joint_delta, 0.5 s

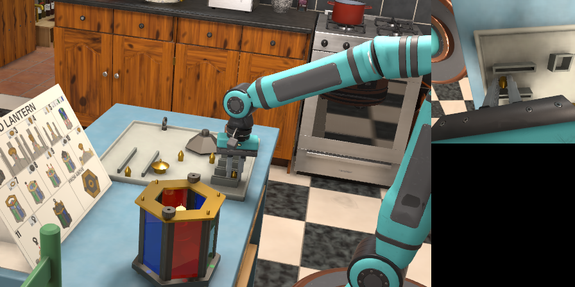R joints 36 -11 130 0 62 65, 409 -255 26, 0 0 -100, 98 -19 0, 17. Camera 789 1118 731, -21 -89 -39, -98 19 8

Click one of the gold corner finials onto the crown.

R476473459500568524483
